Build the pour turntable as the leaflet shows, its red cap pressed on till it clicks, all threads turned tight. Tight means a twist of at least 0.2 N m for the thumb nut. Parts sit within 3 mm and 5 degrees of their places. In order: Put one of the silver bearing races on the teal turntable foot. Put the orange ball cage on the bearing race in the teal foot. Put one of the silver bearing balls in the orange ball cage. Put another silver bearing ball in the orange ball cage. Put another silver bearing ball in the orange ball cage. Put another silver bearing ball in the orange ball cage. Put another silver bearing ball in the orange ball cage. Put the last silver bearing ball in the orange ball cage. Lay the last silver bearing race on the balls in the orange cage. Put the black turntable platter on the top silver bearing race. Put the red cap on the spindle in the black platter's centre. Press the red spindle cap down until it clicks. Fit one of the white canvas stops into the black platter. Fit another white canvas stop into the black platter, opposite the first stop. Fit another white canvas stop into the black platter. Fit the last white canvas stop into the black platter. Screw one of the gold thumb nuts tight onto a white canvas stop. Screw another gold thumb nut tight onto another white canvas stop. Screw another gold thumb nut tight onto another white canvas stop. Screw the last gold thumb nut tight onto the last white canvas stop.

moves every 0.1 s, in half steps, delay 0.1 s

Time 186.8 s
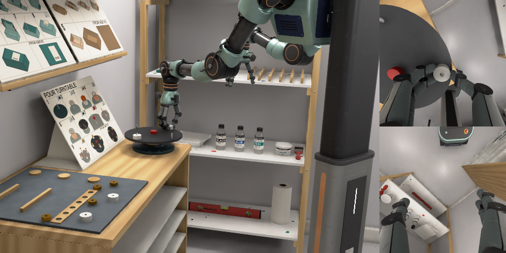C514 R563588824500600500421500439126t500425646i512574647m488574647e613548765 L485626759500600500569500572022t500520645i512479647m488482646e532553696

Lt500482493i500517494m500512496
Lt500483493i500516494m500511496
hold
hold
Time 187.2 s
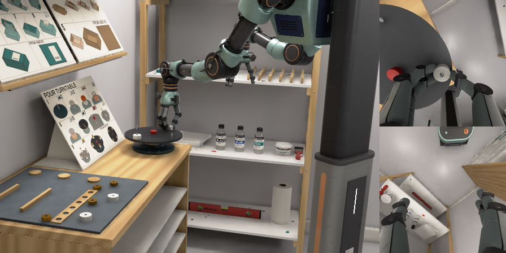C514 R563588824500600500421500439126t500425646i512574647m488574647e613548765 L485626759500600500569500572022t500520645i512480646m488482646e532553696

hold
Lt500491497i500508497m500506498
L502496497t500499500i500501500m500501500
Lt500502500i500499500m500499500
L501492498t500502500i500497500m500497500
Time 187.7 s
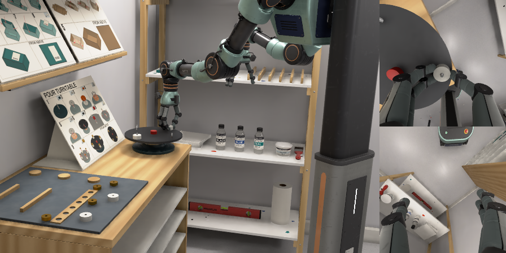C514 R563588824500600500421500439126t500425646i512574647m488574647e613548765 L486625759500600500569500572024t500522646i512479647m488481647e532553695

L501476498t500503500i500496500m500496500
L502460497t500507500i500492500m500490500
L501458487t500514500i500487500m500485500
L498466473
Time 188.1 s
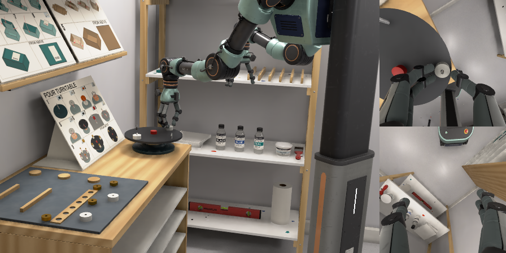C514 R563588824500600500421500439126t500425646i512574647m488574647e613548765 L485620759500600500569500572036t500527646i512473647m488475647e533554694

L489480444i500493500
L482492417
L477500398
L477500391
